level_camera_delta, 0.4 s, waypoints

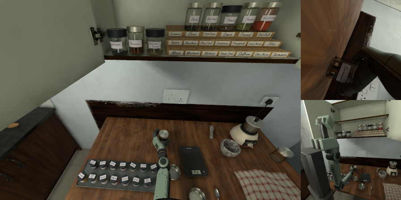R 108 828 550, 54 27 80, -81 -9 58, 97, tips 20 -2 149, 27 114 150, 5 114 150, -16 115 146. Base. Head 24 38. Camera 904, 0 62 79, 100 0 0

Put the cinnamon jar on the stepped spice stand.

R500504499500500500496t500503500i500498500m500497500r500497500 B500500500
